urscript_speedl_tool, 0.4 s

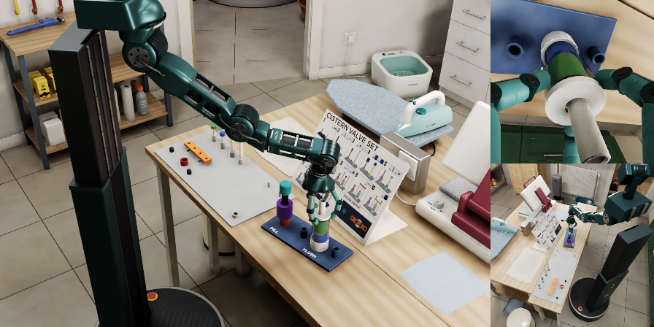R 220 1289 1528, 10 97 -22, 42 -25 -88, 52, tips 0 -34 152, 30 17 152, -30 17 153. Base. Camera 1431, -1 58 81, 100 1 0

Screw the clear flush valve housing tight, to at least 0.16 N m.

speedl(in_tool([0.002, 0.000, 0.001, 0.01, -0.48, 1.90]), a=5)
rq_move(191)
set_thumb([0.000, 0.000, 0.000])
set_index([0.000, 0.000, 0.000])
set_middle([0.000, 0.000, 0.000])
set_base([0.000, 0.000, 0.000])
